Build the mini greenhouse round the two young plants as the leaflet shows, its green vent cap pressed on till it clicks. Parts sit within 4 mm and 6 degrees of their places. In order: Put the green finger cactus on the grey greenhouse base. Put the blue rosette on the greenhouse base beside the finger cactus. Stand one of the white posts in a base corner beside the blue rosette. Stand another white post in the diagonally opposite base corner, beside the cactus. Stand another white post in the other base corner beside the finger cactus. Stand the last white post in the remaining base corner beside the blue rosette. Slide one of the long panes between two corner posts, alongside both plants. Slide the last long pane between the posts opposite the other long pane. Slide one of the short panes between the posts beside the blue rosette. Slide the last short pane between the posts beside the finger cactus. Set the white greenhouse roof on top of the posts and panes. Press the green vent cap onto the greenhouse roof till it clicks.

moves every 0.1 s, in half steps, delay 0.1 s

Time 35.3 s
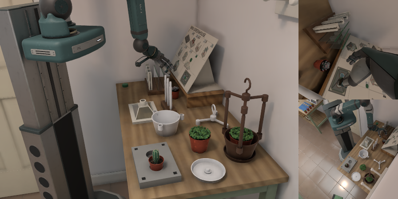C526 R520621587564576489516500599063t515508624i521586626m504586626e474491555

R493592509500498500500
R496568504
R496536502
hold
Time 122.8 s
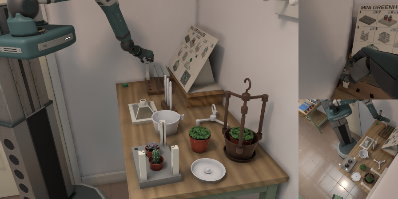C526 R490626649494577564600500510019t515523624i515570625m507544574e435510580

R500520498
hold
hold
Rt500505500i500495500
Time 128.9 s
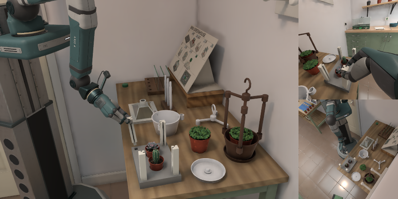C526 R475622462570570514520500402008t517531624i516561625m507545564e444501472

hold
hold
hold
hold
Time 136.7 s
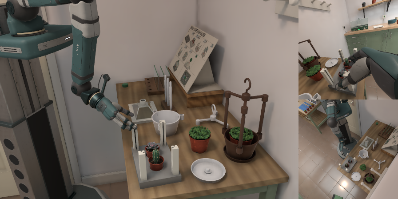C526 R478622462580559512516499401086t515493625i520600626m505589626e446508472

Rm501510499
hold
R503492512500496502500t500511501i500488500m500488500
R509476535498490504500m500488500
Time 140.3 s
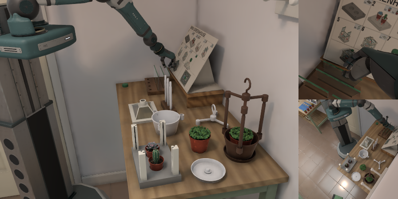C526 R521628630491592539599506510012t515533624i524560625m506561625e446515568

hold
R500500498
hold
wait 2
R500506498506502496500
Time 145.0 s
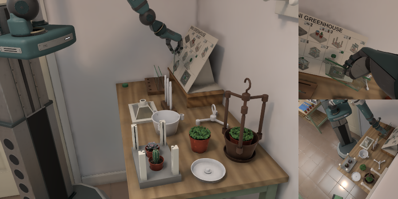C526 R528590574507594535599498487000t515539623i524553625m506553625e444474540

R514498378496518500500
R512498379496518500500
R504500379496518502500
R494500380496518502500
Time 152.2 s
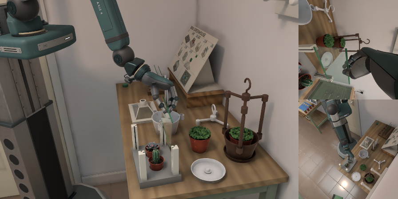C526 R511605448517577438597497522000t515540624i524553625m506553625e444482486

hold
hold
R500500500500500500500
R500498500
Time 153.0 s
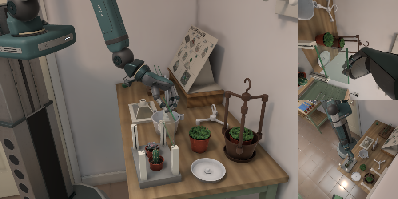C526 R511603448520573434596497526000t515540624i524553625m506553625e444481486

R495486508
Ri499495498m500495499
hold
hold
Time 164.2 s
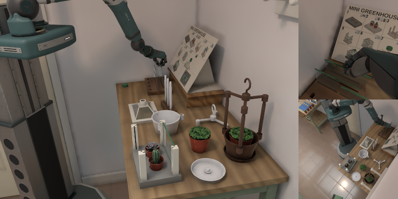C526 R509622630502587550599491511000t515540625i524554626m507554625e443506570

R494394480494498500500
R489408461494500500500
R483436433494504500500
R477462410496508502500
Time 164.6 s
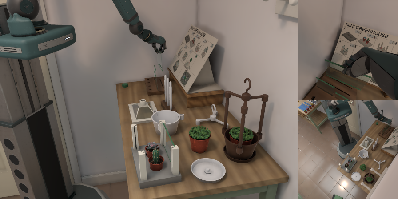C526 R508601626502588547599492512000t515540625i524554626m507554625e439486565

R473484394496510502500
R471494390496512502500
R471500386494512502500
R473502386494514500500
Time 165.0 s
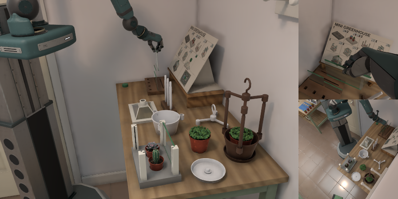C526 R503596606504590544600493505000t515540625i524554626m507554625e437475556

R473502384494514500500
R473500384496516502500
R473500384496518502500
R473500384496518502500
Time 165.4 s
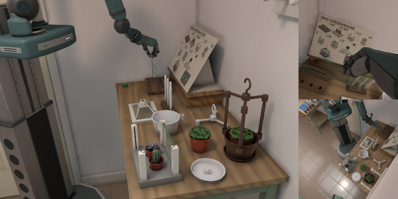C526 R497596582508591541600494495000t515540625i524554626m507554625e437469547

R473502384494518502500
R475500384494520502500
R473500384496522502500
R472500382496522502500
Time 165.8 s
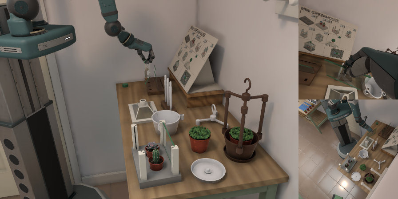C526 R491596559512592537598495482000t515540625i524554626m507554625e437465536

R472500382496524502500
R472500382496524504500
R472500382496526504500
R472500382496526502500
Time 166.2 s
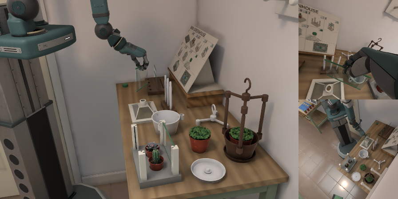C526 R486596535516593532594496466000t515540625i524554626m507554625e437462524

R472500382496528502500
R472500380496528504500
R472500380496530504500
R472500380496530504500
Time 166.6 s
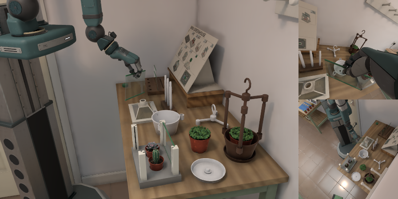C526 R479596509520594526584497446000t515540625i524554626m507554625e434460508

R472500380496530504500
R472500380496530504500
R472500380496530504500
R472500378496528504500
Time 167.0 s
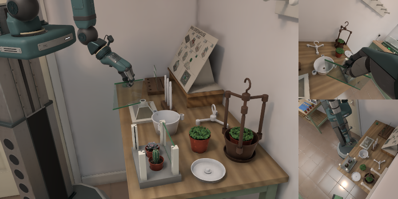C526 R474596489522595521573498432000t515540625i524554626m507554625e431460498

R470500380498528504500
R473500384498526504500
R476500402498522504500
R482500423498516502500
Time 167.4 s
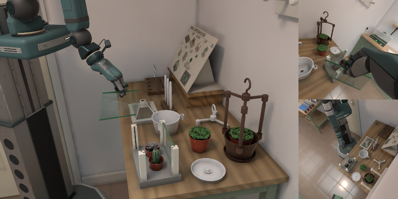C526 R469596466523596516558500419000t515540625i524554626m507554625e425460487

R488500455498508502500
hold
hold
hold
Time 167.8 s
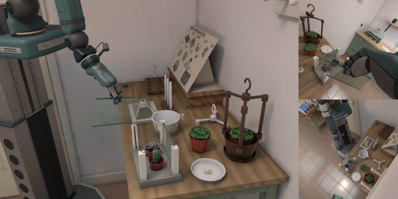C526 R467596455522596514553500415000t515540625i524554626m507554625e422460482

hold
hold
Rt502513495i498494497m499494497
hold
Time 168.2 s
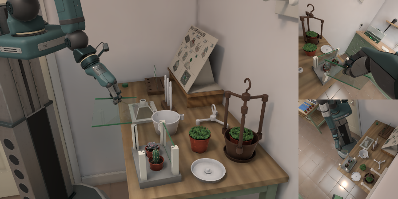C526 R467596455522596514553500415000t515540625i524554626m507554625e422460482

hold
hold
R498502500500504494500
R498506500497506490500
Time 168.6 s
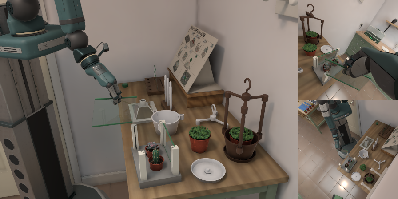C526 R467596455523596514552500415000t515541624i523554625m506554625e422461482

R498512500
R498516500
R502512498498496504500
R506504496495488508500
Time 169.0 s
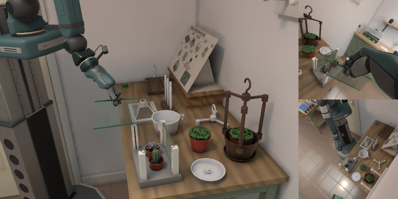C526 R466599455527596512551497414000t515541624i523554625m506554625e424463480

R506500494493484511500
R506498494491484511500
R506498494493484511500
R507500493493484511500
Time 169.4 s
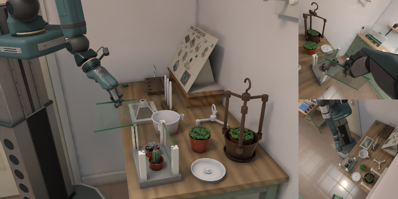C526 R467599454519598510558496419000t515541624i523554625m506554625e424463481

R506500494493484509500
R506500494491484509500
R506500494491484509500
R506500494491486509500
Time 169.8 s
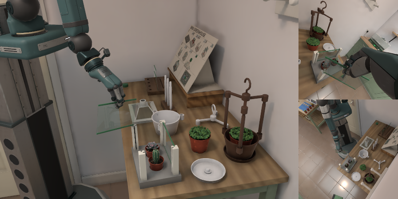C526 R468599453512599506567496426000t515541624i523554625m506554626e424463481

R506500494491486509500
R506502494491484509500
R506502496491484509500
R506502494491486507500
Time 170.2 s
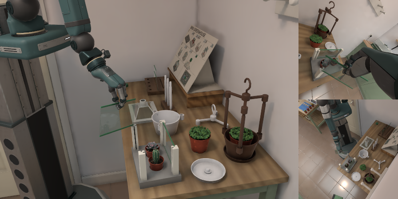C526 R470599451505600499576496436000t515541624i523554625m506554626e425463481

R506500494491486507500
R506502494491484507500
R506502496491484507500
R506502496491484507500
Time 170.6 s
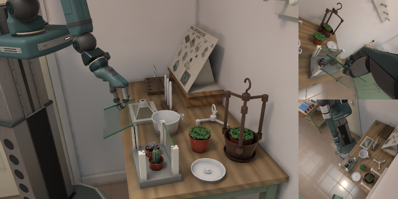C526 R471600450501600494582496443000t515541624i523554625m506554626e425463481

R506502494491484507500
R506502494489484507500
R506504494488484505500t501512496i500495498
R508504495488486505500
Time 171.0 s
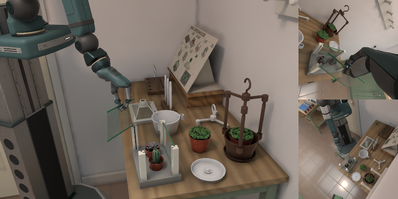C526 R472600449497599486588496453000t515541624i523554625m506554626e426464481

R508502495488486505500
R506502494488484505500
R506502494488484505500
R507504493488484503500
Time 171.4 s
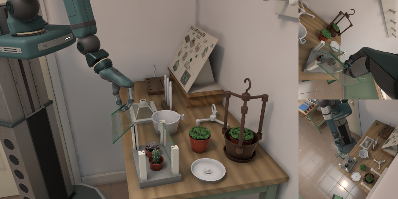C526 R473601447495597478593496463000t515540625i524553625m506554626e427465481

R508504495486484503500
R506504496486484503500
R508504495486486503500
R508504495486486503500
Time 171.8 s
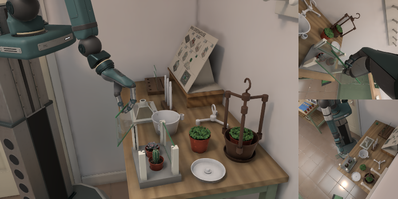C526 R475601446496595469597496475000t515540625i524553625m506554626e428467481

R508506495486484503500
R508506495484484503500
R508506495484484503500
R508504495484484501500
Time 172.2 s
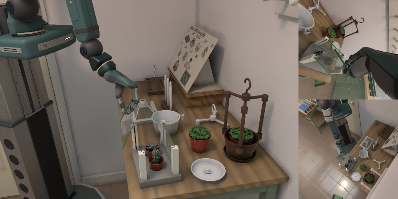C526 R476602445497591459599496486000t515540625i524553625m506554626e430469481

R508506495482484501500
R508506497482484501500
R508506497480484500500
R508506495480486500500
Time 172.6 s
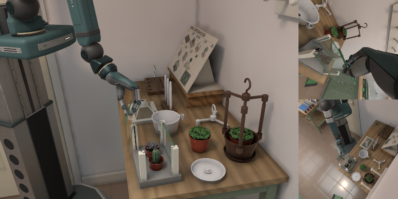C526 R478603444501585448600497497000t515540625i524553625m506554626e432471480

R508508495480486500500
R510508497478484500500
R510510497474484498500
R510510499474484496500
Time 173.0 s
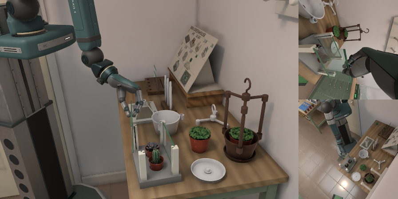C526 R480604443508577436600497509000t515540625i524553625m506554626e435475479

R510510499471484494500
R508510499472486496500
R504506500482492497500
hold
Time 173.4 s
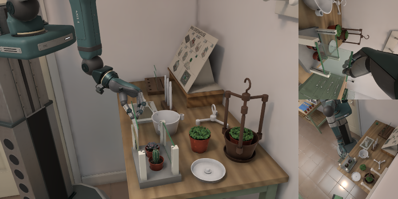C526 R483605442518563424598497520000t515540625i524553625m506554626e439482478

R500500500
hold
R500498500500500500500
R500488500
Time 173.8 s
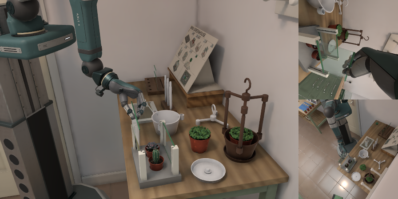C526 R483606442519560423598497522000t515540625i524553625m506554626e440483478

R500478502
R498474506502500500500
R499476510504500502500
R499486508
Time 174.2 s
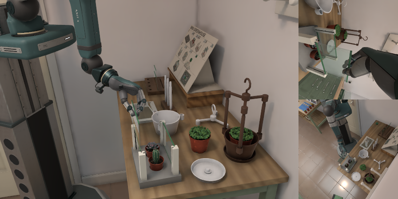C526 R483602442519561423598497522000t515540625i524554625m506554625e438480479

R500494504
hold
hold
R500500500
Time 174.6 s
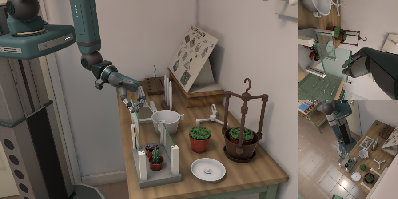C526 R483600444519562424598497522000t515540625i524554625m506554625e438478480

hold
hold
R502506494498500498500
R503510490496500498500
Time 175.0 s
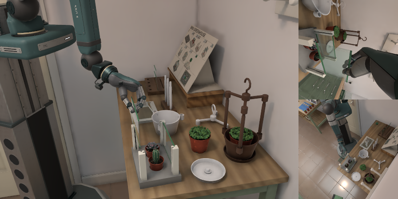C526 R483601443519561423598497522000t515540625i524554625m506554625e438478480

R503510492
R502508498498500500500
R500508500
R500508500
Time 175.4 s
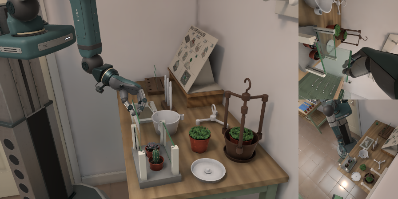C526 R484602442519560423597497522000t515540625i524554625m506554625e439480479

R500510500
R500510500
R500514500
R500516500
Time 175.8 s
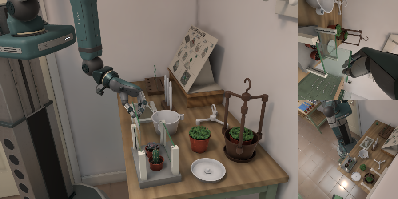C526 R484605442519560423597497522000t515540625i524554625m506554625e440482478

R498512502
hold
R500500500
hold
hold
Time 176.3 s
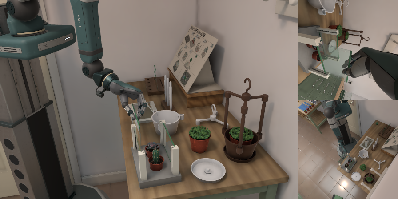C526 R484607442519560423597497522000t515540625i524554625m506554625e441485478

hold
R500516502502500500500
R500532502504502500500
R500542500
R500546500504502502500
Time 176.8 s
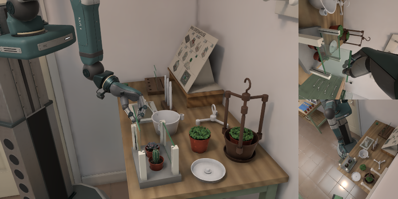C526 R484610442519561423598497522000t515540625i524554625m506554625e442487477

R500554502m500493496
R500562502
R500562502
R500554502
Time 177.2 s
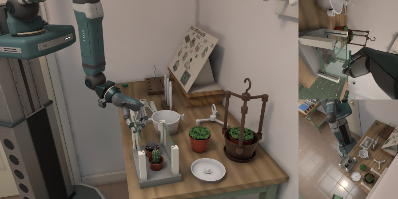C526 R484621442518563424598497521000t515540625i524554625m507554625e445497475

R500538502
R500526502
hold
hold
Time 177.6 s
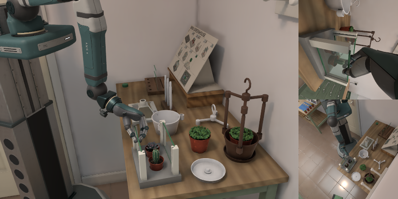C526 R484630442518563424598497521000t515540625i524554625m507554625e447506474

hold
R500502500t501510497i499496499m499495498
Rt500503499i500499500m500498499
Rt500499500i500501500m500501500
Rt500497500i500503500m500503500
Rt500495500i500506500m500505500
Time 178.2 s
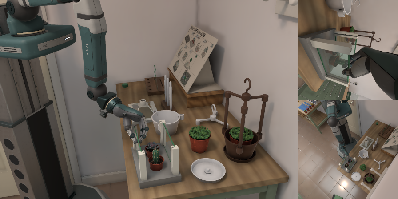C526 R484630443518563424598497521001t515538625i524555625m507555625e447507474

Rt500492499i500508500m500508500
Rt500494499i500505500m499505500
Rt500497500
hold
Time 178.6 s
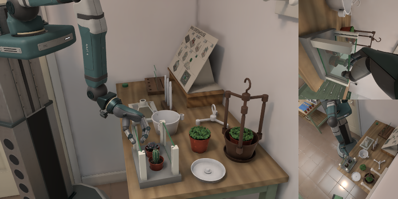C526 R484631443518563424598497521015t515532624i524562625m507562625e447507474

Ri499500500
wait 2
R500478500
R500458502m500501500
R499456516504500498500
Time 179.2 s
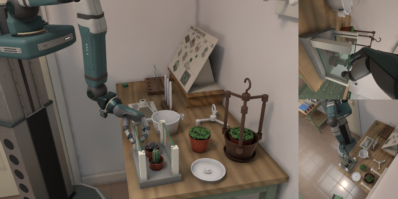C526 R484629443518563424598497521016t515531625i523562625m506562625e447505474

R501466532510500497500
R502472556518500495500
R502470580525500492500
R496472595529500492500
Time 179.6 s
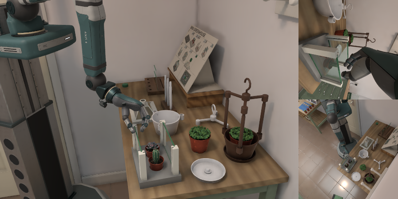C526 R484621449520567429598493521016t515531625i523562625m506563625e446497478

R492478599531500491500
R486488601532502493500
R482494602532500495500
R478496600532500495500
